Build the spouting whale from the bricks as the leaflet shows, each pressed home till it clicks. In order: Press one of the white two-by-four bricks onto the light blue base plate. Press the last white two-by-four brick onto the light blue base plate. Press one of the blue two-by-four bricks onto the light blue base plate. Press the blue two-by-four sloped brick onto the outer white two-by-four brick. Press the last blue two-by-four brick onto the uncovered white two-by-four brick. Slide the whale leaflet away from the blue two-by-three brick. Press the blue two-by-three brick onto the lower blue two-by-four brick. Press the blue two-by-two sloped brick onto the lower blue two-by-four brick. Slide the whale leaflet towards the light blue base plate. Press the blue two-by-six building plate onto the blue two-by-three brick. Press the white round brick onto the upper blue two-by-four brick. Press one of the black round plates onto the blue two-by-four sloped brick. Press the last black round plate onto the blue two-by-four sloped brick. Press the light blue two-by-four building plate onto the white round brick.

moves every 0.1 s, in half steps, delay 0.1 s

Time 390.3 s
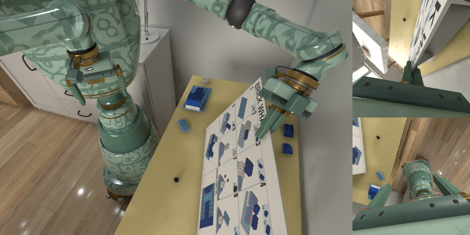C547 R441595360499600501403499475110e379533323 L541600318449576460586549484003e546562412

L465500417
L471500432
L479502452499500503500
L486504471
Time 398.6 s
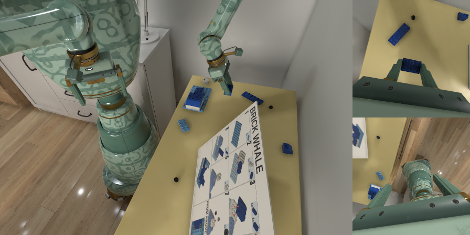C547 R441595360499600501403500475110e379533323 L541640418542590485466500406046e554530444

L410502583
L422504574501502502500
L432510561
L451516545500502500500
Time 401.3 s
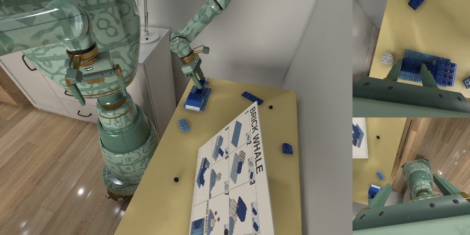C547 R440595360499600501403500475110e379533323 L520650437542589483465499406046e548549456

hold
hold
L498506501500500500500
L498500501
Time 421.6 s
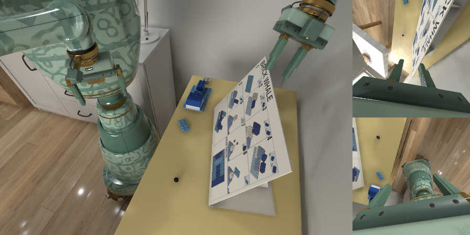C547 R441595360499600501403500475110e379533323 L552575352458585467590536478040e554538439

L418484500520530453500
L418502521524532452500
L428524548524532456500
L441544562524530463500
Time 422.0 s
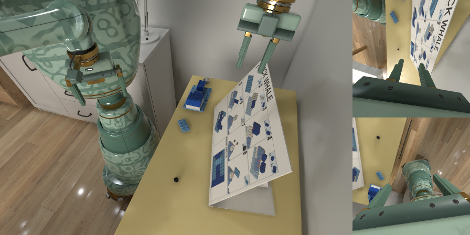C547 R441595360499600501403499475110e379533323 L537574354483598486592510462040e554542432

L456558558520522475500
L473564541514514486500
L488556524
L495540510502502499500
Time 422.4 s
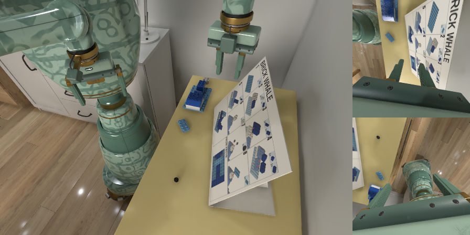C547 R441595360499600501403500475110e379533323 L529586365500600499586499450040e554543432

L500522504
hold
hold
hold
B500500503
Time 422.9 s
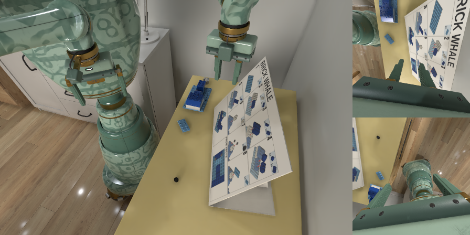C547 R441595360499600501403500475110e379533323 L529590366500600499586500449040e554543434

B500500514
B500500528
B500500542
B500500554
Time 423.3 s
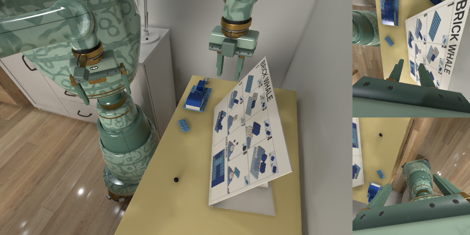C547 R444595362499600501405500469110e383533322 L532590372500600499589500455040e553543440

B500500563
B500500570
B500500571
B500500570
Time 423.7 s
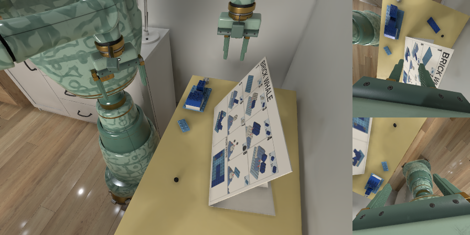C547 R458595370499600501414500449110e409533317 L541590400500600499597500476040e546543472

B500500567
B500500560
B500500549
B500500538
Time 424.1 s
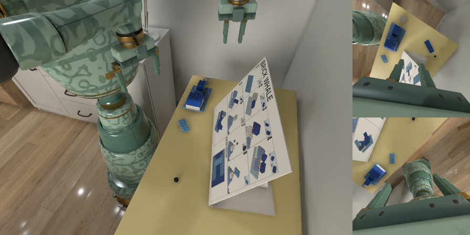C547 R467595379499600500425499434110e429533318 L544590423500600499600500494040e535543495

B500500523
B500500509
hold
hold
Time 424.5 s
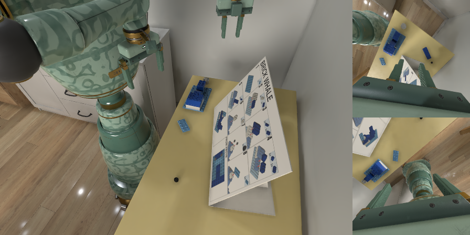C547 R469595381499600500428499431110e434533319 L544590429500600499600500498040e532543501

hold
hold
R500502500 L500500500
R500512500e504486501 L500512500e502500500
R500528500e510480501 L500530500e504508501
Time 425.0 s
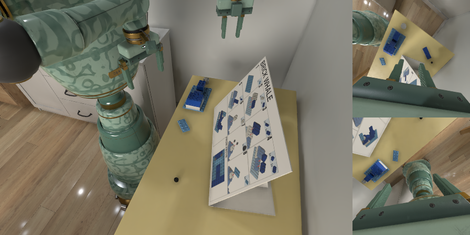C547 R469595381499600500428500431110e434532319 L544590429500600499600500498040e532543500

R500544500e512500500 L500544500e504520501
R500554498502500502500e511530495 L500550500e504528501
R503554496504500503500e507548493 L500546500e504530501
R502548498504500503500e507552491 L498538500e504528501
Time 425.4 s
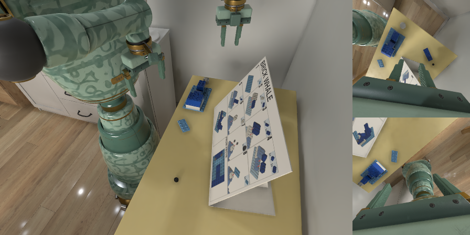C547 R470606381498600501428499431110e436537318 L544601429500600500600500498040e533549501

R500534500e507544491 L498526502e504526503
hold
hold
R498498500500500500500 L498496500
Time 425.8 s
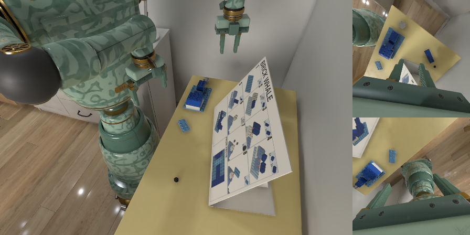C547 R470612380497600502428500431110e437542317 L544605429500600499600500498040e534552501

hold
hold
L517520496500512500540
L534540490500526500540
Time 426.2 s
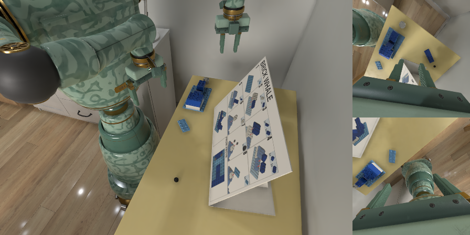C547 R470612380497600503428500431110e437543317 L544605429500600499600500498040e534552501

L552562485500540498540
L567580481500550498530
L573588480500556498500
L573590480500556498500
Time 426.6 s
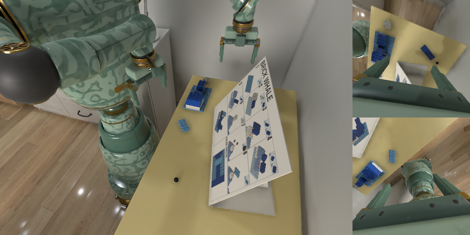C547 R470612380497600502428500431110e437543317 L556620425499600499594500466110e536566493

L571592479500554498500
L565592481500550498500
L552586485501540496500
L540578489501530496500
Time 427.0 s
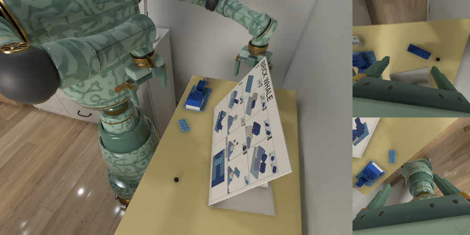C547 R470612380497600502428500431110e437543317 L570637420499600500577501436110e536577485

L523560495500518498500
L510542497500510498500
L504522499
hold
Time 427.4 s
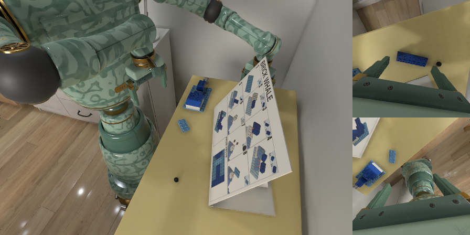C547 R470612380497600502428500431110e437543317 L576652419499600500565501424110e534585477

hold
hold
L500514498
L499526496
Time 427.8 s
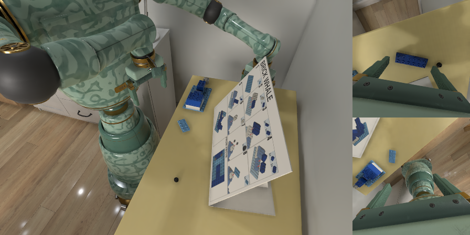C547 R470612380497600502428500431110e437543317 L576653418500600500565500424110e534586477

L499530496
L498526500
L498520502
L500512502500500498460
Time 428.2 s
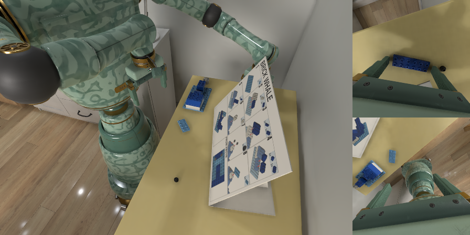C547 R470612380497600502428500431110e437543317 L576659418500600500565500424110e533589475

L500506500500500498460
L498500500500500500460
L498500500500500500490
R502502502502502500460 L500496500500500500490
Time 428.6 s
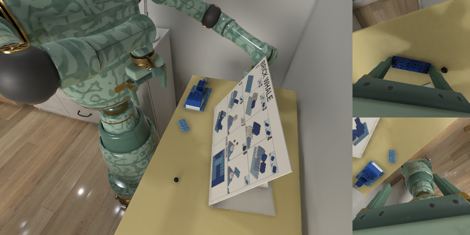C547 R470612380497600502428500431110e437543317 L576660418500600500565500424095e533589475

R512508514506512497460 L498474500500498500490
R526518530513526492460 L494448501
R542530548522540487460 L470428512498492500500
R556538560530552484460 L440424522498486502500
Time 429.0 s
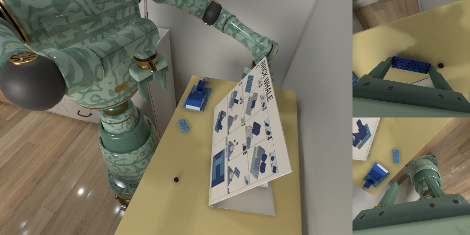C547 R474615385502600510419507442056e438547317 L574652418501600500566500425095e533586477

R560540565536556485460 L415446535500480502500
R560542565540556487500 L400474541502474502500
R562542567544556490500 L389490544500472502500
R562540567545554494500 L387496543499472504500
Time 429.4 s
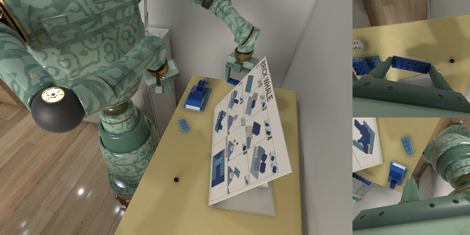C547 R487624398519593532405525484000e437566320 L556643426502600500578499437095e533575492

R562538567547552498500e471614549 L385500545499472504500
R561540569550550501500e467614562 L389502544499474504500
R563542571552548501500 L402504539500476502500
R563540571552544503500 L417508533500480502500
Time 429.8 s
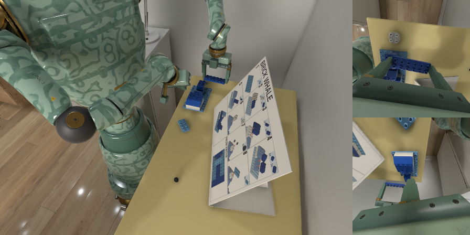C547 R501632413535578552407522530000e432590331 L532643436501600500589499454095e530563503

R557538568546536506500 L440514522500486502500
R548532561538528505500 L464518515500492502500
R538524549528520504500 L483512508
R526516534518512502500
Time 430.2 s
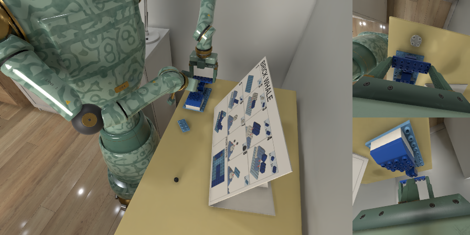C547 R514641428547560565418502557000e428606352 L521646441500600499593500463095e529559505

R513508520 L498500500
hold
hold
hold
R500500500
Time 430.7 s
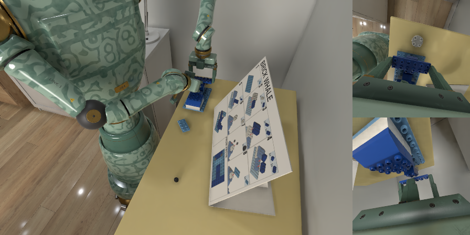C547 R516642431548558566419500559000e429607355 L521646440500600499593500463095e529559505

R502500502
R512504516
R520510529500500498500
R515514522 L500498500500498500500
R505514509
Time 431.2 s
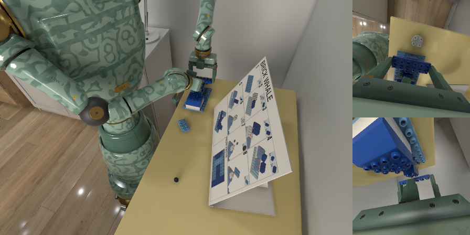C547 R519643435548557566419500559000e431606361 L521646441500600499593500463095e529559505

R500514500e504496499
R498518498e505494495 L500500500
R498520500e504496497
R498526498e504498501
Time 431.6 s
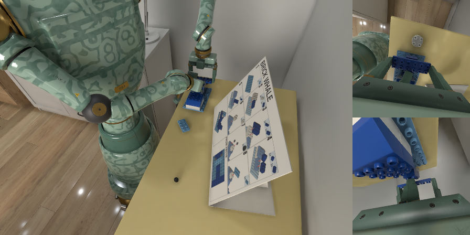C547 R519645435549557567419500559000e432605360 L521646440500600500593500464095e529559505

Re502500502
hold
hold
hold
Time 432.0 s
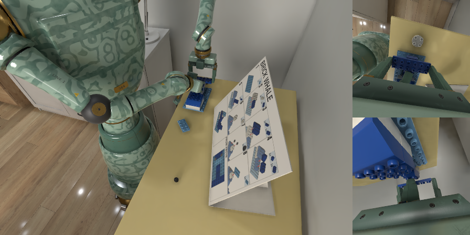C547 R519645435549555567419501559000e432605359 L520646440500600500593500464095e529559505

L500502498502502500500
L501506496
L501506496
L500506500
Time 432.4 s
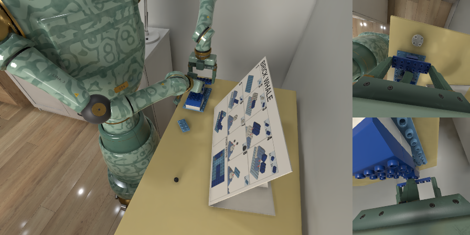C547 R519645435549555567419501559000e432605359 L520647440500600500593500463095e529561505

L502506502
L502506502
L502506500
hold
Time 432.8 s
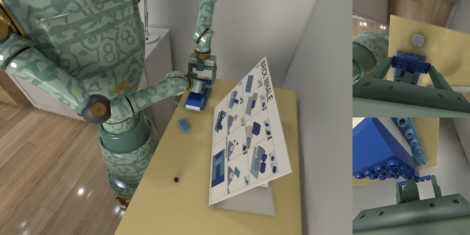C547 R519645435549555567419501559000e432605359 L520648440500600500593500463095e529562505

L502504500
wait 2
L502506500
L502508500
L502510500
L502512500
hold
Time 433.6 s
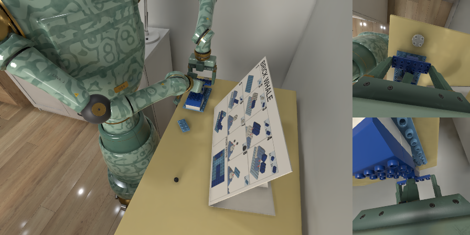C547 R519645435550555567419501559000e432605359 L520648440500600501593500463095e529563505

hold
L502504500
L502500500500502500515
hold
hold
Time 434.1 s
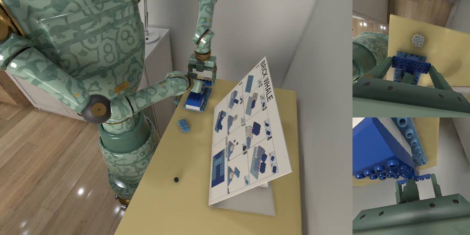C547 R519645435549555567419501559000e432605359 L520649440500600501593500462110e528563505

hold
R498522500 L502496502
R498500498495502505500 L502480502
R491476489495502507500 L507464509500500500460
R467458457496508516500 L519466537500502500460
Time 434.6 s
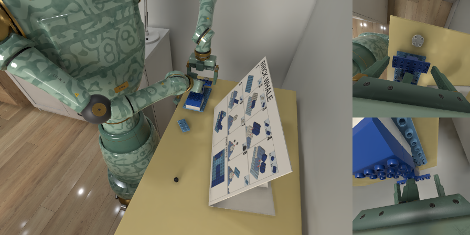C547 R519645435549556567419500559000e432605359 L520647440500600501593500462110e529562505

R438458421498516526500 L530482563500504500460
R422474403498520532500 L528514558500504500482
R417488396495522534500 L521540541500504500500
R417494396495524534500 L511546522
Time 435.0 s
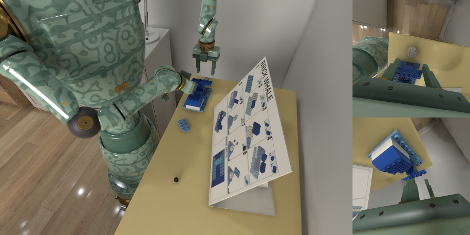C547 R505637418544567559428487569000e423603338 L526645451500600500592500460059e530544506

R415494396495524534540 L503536510
R415494396495526534540 L500520502
R417496396496526532540 L498506500
R415496394494526531521
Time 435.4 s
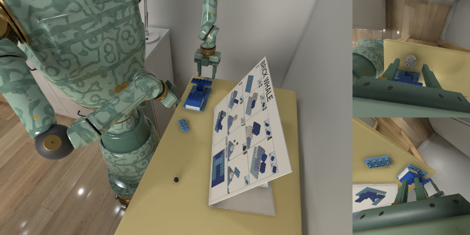C547 R487636395537579549448474581042e409599321 L527652453500600500592501460059e529548507

R415494396492528531500
R415494396490528529500
R413494393490528527500
R413494395490530527500
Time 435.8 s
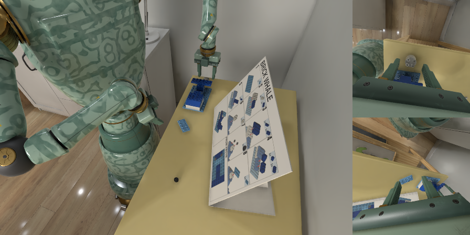C547 R469635372528589537472471592054e393590309 L527652453500600500592500460059e529548507

R413494393490532527500
R413494393489532525500
R413492393487530522500
R411492393487532522500
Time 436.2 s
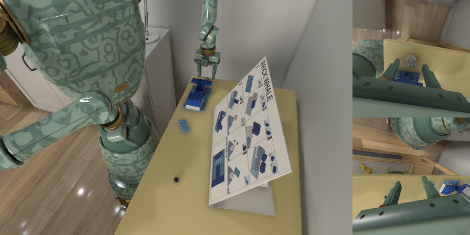C547 R451634350519595524500476597054e374580302 L527652453500600500592500460059e529548507

R413492393487532522500
R414492391485534520500
R413492395483534520500
R421492409484528516500
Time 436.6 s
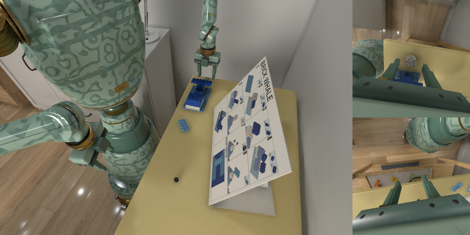C547 R435632329510599512523486596054e360571302 L527652453500600500592500460059e529548507

R436492423486524512500
R452494439490518511500
R465496457493514507500
R481498477496508503500
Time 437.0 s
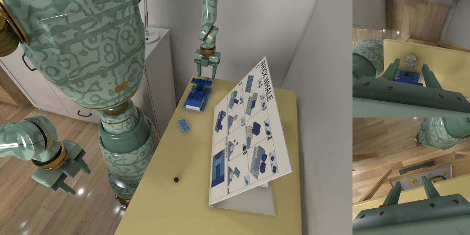C547 R420631311501600501542498591054e348563304 L527652453500600500592500460059e529548507

R493498493
hold
hold
L498510500498496500500
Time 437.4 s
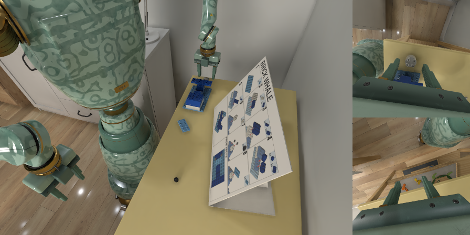C547 R419630310500600500545500590054e347562304 L527652453500600500592500460059e529548507

L498520500
L498524502500496500500
L500520502
L500516500
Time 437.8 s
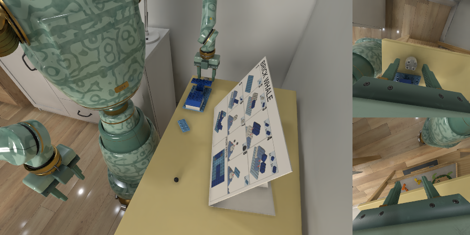C547 R419630310500600500544500590054e348562304 L527657453500600500593500462059e529553507

L500510500
hold
L500502500
L500500500500500500460
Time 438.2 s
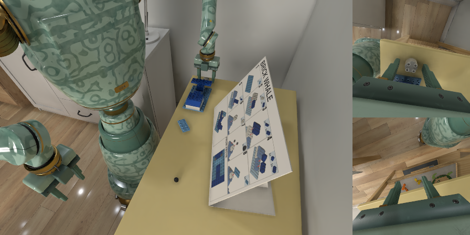C547 R419630310500600500544500590054e348562304 L527658453500600500593500462059e529554507

L500500500500500500460
L500498500500500500460
L500498500500500500490
L500496500500500500490
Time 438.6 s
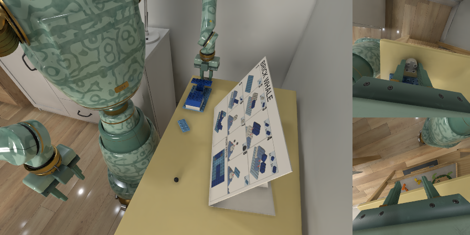C547 R419630310500600500544500590054e348562304 L527658453500600500593500462030e529554507

L500478500500500500490
L497454496
L491432479
L482422457
